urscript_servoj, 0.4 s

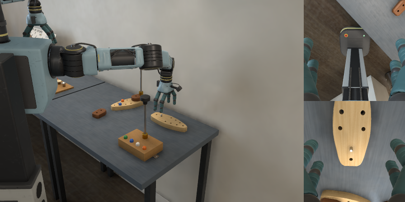R joints 93 79 -118 69 -80 68 27, 417 -590 108, -1 0 -100, -77 64 1, 101, tips 19 -59 131, 19 58 132, -19 58 132, -19 -58 132. L joints 120 13 -95 77 -62 98 -25, 461 10 423, 0 0 -100, 0 -100 0, 112, tips 19 66 131, 19 -66 131, -19 -66 131, -19 66 131. Torso joints 765. Base. Camera -889 -468 764, 90 -4 -44, -3 -100 1
servoj([1.6234, 1.3764, -2.0591, 1.1961, -1.3914, 1.1784, 0.4771]) # right
rq_move(24) # right
set_thumb([0.019, -0.059, 0.131]) # right
set_index([0.019, 0.058, 0.132]) # right
set_middle([-0.019, 0.058, 0.132]) # right
set_ring([-0.019, -0.058, 0.132]) # right
servoj([2.0947, 0.2339, -1.6598, 1.3525, -1.0805, 1.7138, -0.4396]) # left
rq_move(0) # left
set_thumb([0.019, 0.066, 0.131]) # left
set_index([0.019, -0.066, 0.131]) # left
set_middle([-0.019, -0.066, 0.131]) # left
set_ring([-0.019, 0.066, 0.131]) # left
set_torso([0.765])
set_base([0.000, 0.000, 0.0000])

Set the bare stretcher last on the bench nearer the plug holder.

servoj([1.4926, 1.2890, -2.1151, 1.0640, -1.2647, 1.0275, 0.4398]) # right
rq_move(22) # right
set_index([0.019, 0.059, 0.132]) # right
set_middle([-0.019, 0.059, 0.132]) # right
set_ring([-0.019, -0.059, 0.132]) # right
servoj([2.0925, 0.2361, -1.6613, 1.3581, -1.0816, 1.7103, -0.4373]) # left
set_torso([0.767])
set_base([0.000, 0.000, -0.0003])
